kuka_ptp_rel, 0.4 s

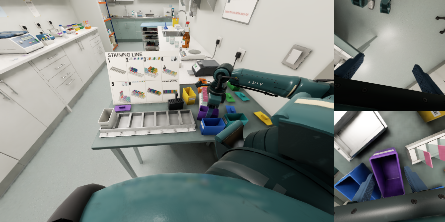R joints 114 100 -119 117 -96 86 -17, 313 -459 61, 0 0 -100, 59 -81 0, 66. L joints -24 129 48 119 129 -86 52, 345 233 282, 0 0 -100, 0 100 0, 110. Torso joints 447. Base. Head -34 45. Camera 97 -46 468, 59 -40 -70, -57 -82 0

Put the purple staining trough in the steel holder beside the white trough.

R: PTP_REL {A1 -0.02, A2 -0.02, A3 -0.04, A4 -0.03, A5 -0.01, A6 -0.06, A7 0.01}
R: GRIP(42.3)
